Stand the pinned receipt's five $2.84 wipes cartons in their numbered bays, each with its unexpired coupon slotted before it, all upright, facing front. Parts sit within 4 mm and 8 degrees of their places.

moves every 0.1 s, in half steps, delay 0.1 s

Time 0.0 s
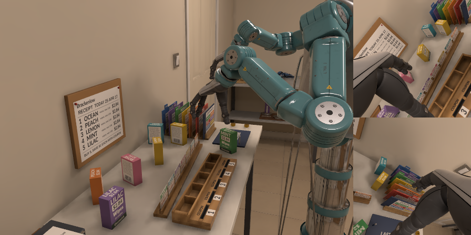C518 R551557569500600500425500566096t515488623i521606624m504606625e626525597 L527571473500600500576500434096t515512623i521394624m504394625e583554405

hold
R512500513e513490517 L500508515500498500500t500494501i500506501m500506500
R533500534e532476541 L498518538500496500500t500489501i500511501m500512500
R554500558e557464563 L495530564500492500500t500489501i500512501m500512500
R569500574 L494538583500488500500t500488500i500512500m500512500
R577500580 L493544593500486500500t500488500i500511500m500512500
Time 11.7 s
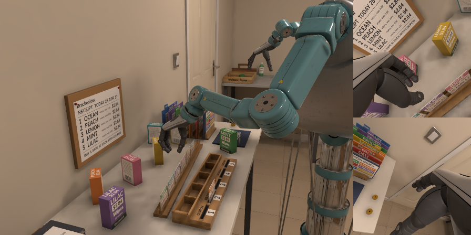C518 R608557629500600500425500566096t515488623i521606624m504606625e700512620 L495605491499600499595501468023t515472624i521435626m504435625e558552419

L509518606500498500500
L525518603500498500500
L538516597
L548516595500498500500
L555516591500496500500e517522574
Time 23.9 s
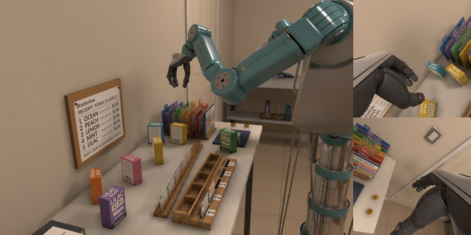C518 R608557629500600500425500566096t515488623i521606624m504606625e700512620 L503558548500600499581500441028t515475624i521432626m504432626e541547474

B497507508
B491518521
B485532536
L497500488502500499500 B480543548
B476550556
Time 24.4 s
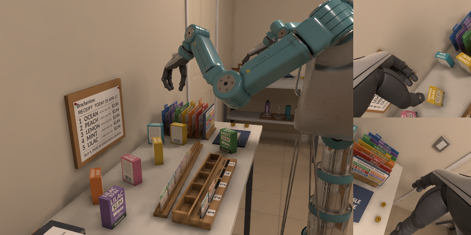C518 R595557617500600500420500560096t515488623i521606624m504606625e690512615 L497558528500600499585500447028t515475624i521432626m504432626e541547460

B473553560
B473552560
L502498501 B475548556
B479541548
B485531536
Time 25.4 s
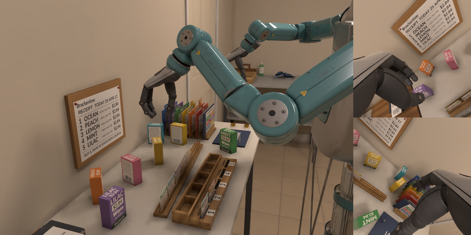C518 R558557561500600500407500536096t515488623i521606624m504606625e648512583 L488558449500600500596500472028t515475624i521432626m504432626e549547391

hold
hold
hold
hold
hold
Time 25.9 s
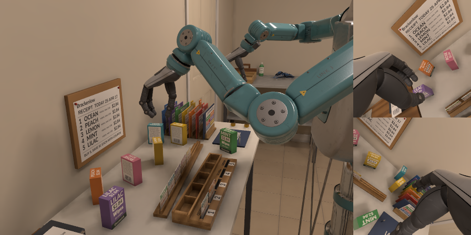C518 R558557561500600500407500536096t515488623i521606624m504606625e648512583 L488558449500600500596500472028t515475624i521432626m504432626e549547392

hold
hold
L500502500
Re500504500 L500508500e501510504
R500498500e498508501 L500512500e501516504
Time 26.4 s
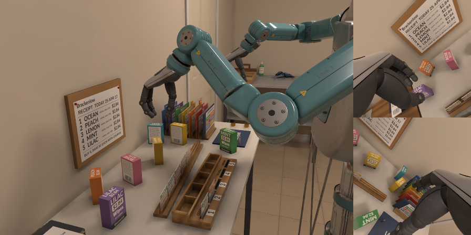C518 R558557561500600500407500536096t515488623i521606624m504606625e648512583 L488559448500600500596500472028t515475624i521432626m504432626e549547392

Re498512501 L500516500e499520504
Re499514502 L500518500e499524504
Re497518503 L500524500e499528504
Re497520503 L501528502e499532504
Re497522503 L500532500e499534504
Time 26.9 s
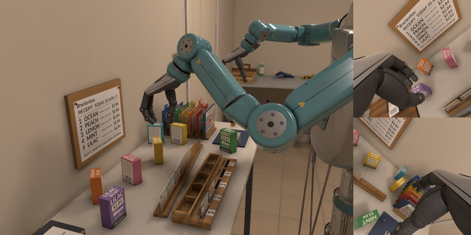C518 R558557561500600500407500536096t515488623i521606624m504606625e647515583 L488564448500600500596500472028t515475624i521432626m504432626e549553393

Re494524502 L500534500e499538504
R500498500e492526502 L500536500e497542503
Re492530502 L500540500e497544503
Re490530503 L498542501e497546503
Re488530503 L498544501e497548505
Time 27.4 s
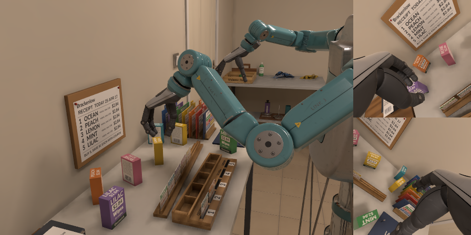C518 R558557561500600500407500536096t515488623i521606624m504606625e646522584 L488574449500600500596500472028t515475624i521432626m504432626e549564393

Re488532503 L500546500e497550505
Re487532504 L500546500e499550502
Re487530504 L500546500e499550502
Re487530504 L500548500e499550502
Re484530502 L500548500e499550502
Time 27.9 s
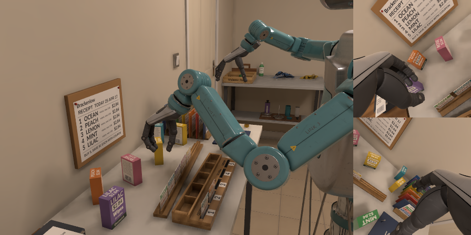C518 R558557561500600500407500536096t515488623i521606624m504606625e643530585 L488586449500600500596500472028t515475624i521432626m504432626e549577394

Re484530502 L500546500e497548503
Re482530503 L500544500e497548503
Re482530503 L500542500e497548503
Re482530503 L500540500e495548504
R500500500e480530504 L500538500e493548504
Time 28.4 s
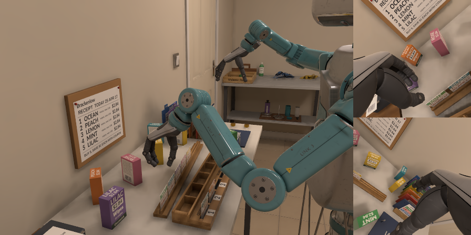C518 R558557560500600500407500536096t515488623i521606624m504606625e639538585 L488598449500600500596500472028t515475624i521432626m504432626e548590395

Re478530502 L500534500e491546505
Re478528502 L500530500e491542505
Re482524501 L500528500e493536504
R500502500e486518502 L500524500e495530504
Re490514501 L500520500e497526505
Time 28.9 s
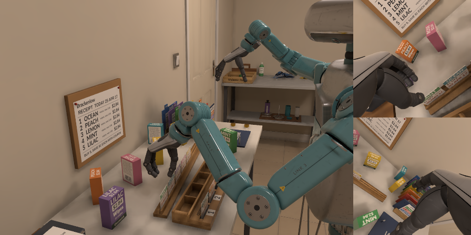C518 R558557560500600500407500536096t515488623i521606624m504606625e634546586 L488606449500600500596500472028t515475624i521432626m504432626e546601396

L502516499e499520504
L502514499e501516502
R500502500 Le501510502
L500504500
hold
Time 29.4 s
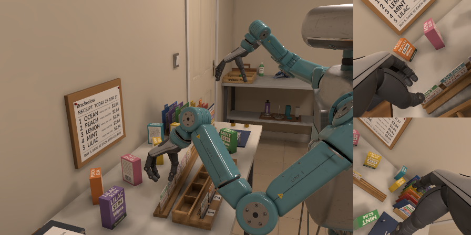C518 R558557560500600500407500536096t515488623i521606624m504606625e632548586 L488610448500600500596500472028t515475624i521432626m504432626e546606396

hold
L499506496t500495500i500506500m500506500
L498516492
L498542492t500495500i500506500m500506500
L499564498t500496500i500506500m500506500
L500562500t500496500i500506500m500506500
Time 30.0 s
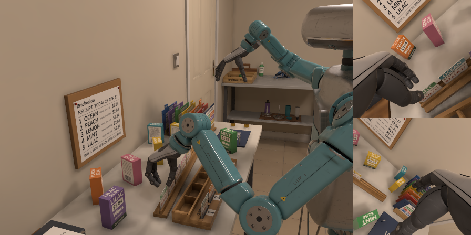C518 R558557560500600500407500536096t515488623i521606624m504606625e632548586 L488615447500600500596500472016t515469624i521438626m504439626e548608395

L500546500t500496500i500506500m500506500
R500500500 L500524500t500496500i500507500m500506500
Lt500496500i500507499m500506499
Lt500496500i500505499
Lt500495500
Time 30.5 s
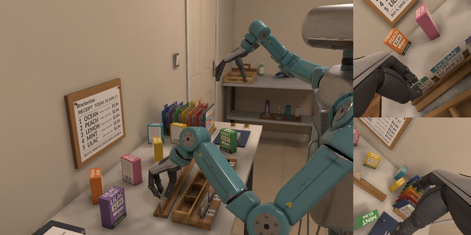C518 R558557561500600500407500536096t515488623i521606624m504606625e632548586 L488623447500600500596500472001t516464624i521448626m504448625e552612393

Lt500499500
Lt500495498i499504498m501502499
Lt500493497i499506498m501503499
L500496500
L500472500t500493498m500503499
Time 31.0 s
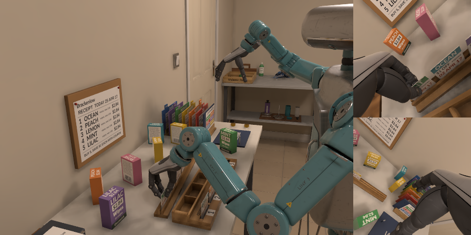C518 R558557560500600500407500536096t515488623i521606624m504606625e632548586 L488623447500600500596500472000t515462624i521449625m504449625e552612393

L500444500
L501416504
L508406508t501492498
L533422528500502500500
L560452550500504500500
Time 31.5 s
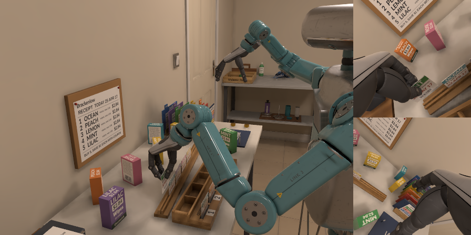C518 R558557560500600500407500536096t515488623i521606624m504606625e632548586 L489605449500600500596500472000t515462624i521450625m504449625e545606397

L576486564500504500500
L580510569499504498500e512510534
L582522570499504498500e503502518
L582522570e486486502
L582522568502504499500e475472501
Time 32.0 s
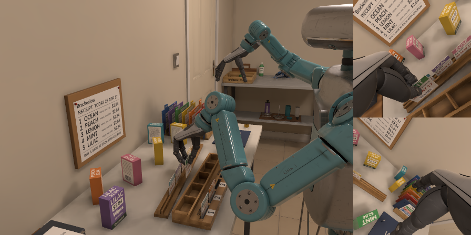C518 R558557560500600500407500536096t515488623i521606624m504606625e632548586 L509604466500600499595500469000t515462624i521449625m504449625e545605406

L581520566e472464510
L582522568501504498500e474462526
L582522568499504498500e478462540
L577522566499504498500e487468549
L569522560e497478549
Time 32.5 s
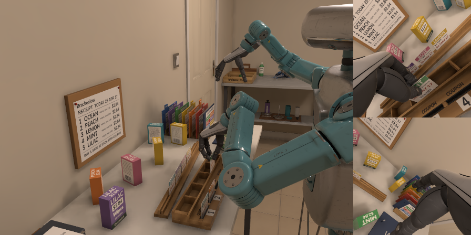C518 R558557560500600500407500536096t515488623i521606624m504606625e632548586 L530610484499600499594500466000t515462624i521449625m504449625e539597411

L552526544502502499500e499484534
L532526524502502499500e496488516
L513518511e497494503
hold
hold
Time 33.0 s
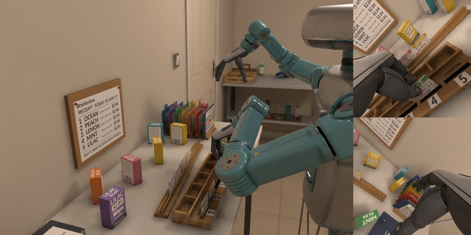C518 R558557560500600500407500536096t515488623i521606624m504606625e632548586 L540616492500600500593500464000t515462624i521449625m504449625e538592419

hold
hold
L498504499501502504500
L496508499504504507500e490492486
L498516499504504505500e487490485
L498520501e493492490
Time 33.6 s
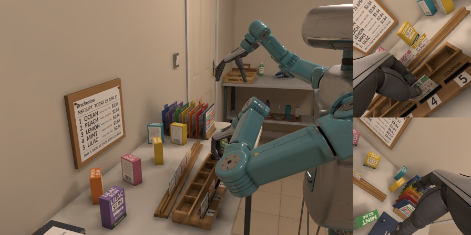C518 R558557561500600500407500536096t515488623i521606624m504606625e632548586 L540616492497600501593503463000t515462624i521449625m504449625e538592417

L500524500e500502492
L500522500
L500516500499506498500
L498510501499510498500
L500508500500508500500
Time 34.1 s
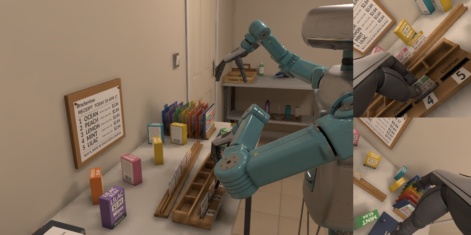C518 R558557560500600500407500536096t515488623i521606624m504606625e632548586 L539622492497600502592504461000t515462624i521449625m504449625e537592415

L500508500
hold
hold
L500502500
hold
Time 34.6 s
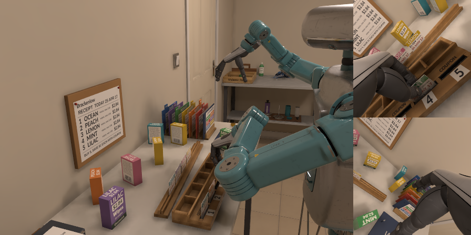C518 R558557560500600500407500536096t515488623i521606624m504606625e632548586 L539623492497600502591504458000t516462624i521449625m504449625e537592414

hold
Lt500496499i500503499m500501500
L500504500t500501500i500501500m500501500
Li500499500m500499500
Lt500502500i500498500m500498500
Lt500502500i500495501m500497500
Lt500502500i500495500m500496500
Lt500508499i500485500m500490500
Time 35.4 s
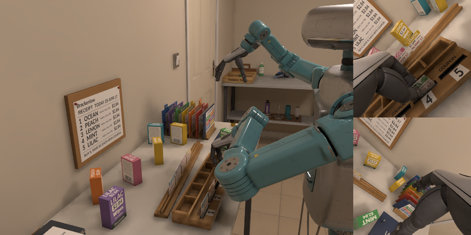C518 R558557561500600500407500536096t515488623i521606624m504606625e632548586 L539623492497600502591504458002t515465625i521450626m504448625e537592414

Lt500509500i500483501m500488500
Lt500506500i501486500
Lt500501500i500496499
hold
hold
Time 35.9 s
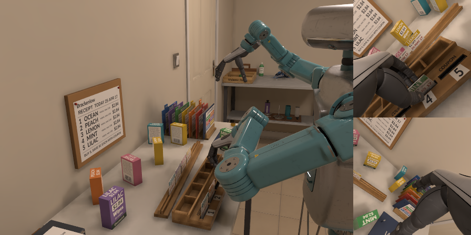C518 R558557560500600500407500536096t515488623i521606624m504606625e632548586 L539623492497600502591504458024t515473625i521433626m504435625e537592414

hold
hold
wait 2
L500486500
L500460500e482466509
L487444514e470432519
